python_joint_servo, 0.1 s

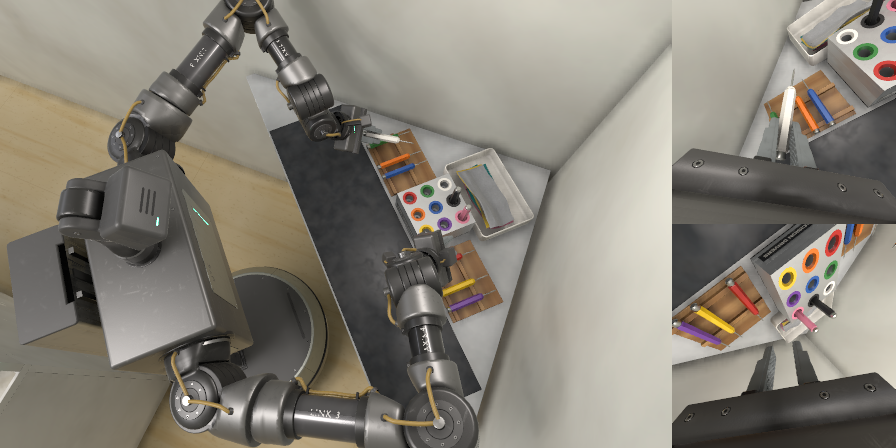R joints 108 32 -111 118 -51 -32 5, 609 -140 993, 67 26 -70, 12 89 44, 25. L joints 107 34 -117 124 -61 -42 129, 585 217 947, 70 -5 -71, -52 -72 -47, 16. Torso joints 692. Base. Camera 308 -351 1969, 8 35 -93, 93 -37 -6
right.servo_j([1.885, 0.565, -1.934, 2.052, -0.882, -0.552, 0.096])
right.gripper.move(0.025)
left.servo_j([1.864, 0.592, -2.047, 2.158, -1.063, -0.741, 2.252])
left.gripper.move(0.016)
torso.move(0.692)
base.move(0.000, 0.000, 0.000)

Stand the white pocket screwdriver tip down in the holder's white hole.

right.servo_j([1.886, 0.592, -1.927, 2.083, -0.913, -0.563, 0.278])
left.servo_j([1.891, 0.601, -2.048, 2.166, -1.055, -0.708, 2.086])
left.gripper.move(0.010)
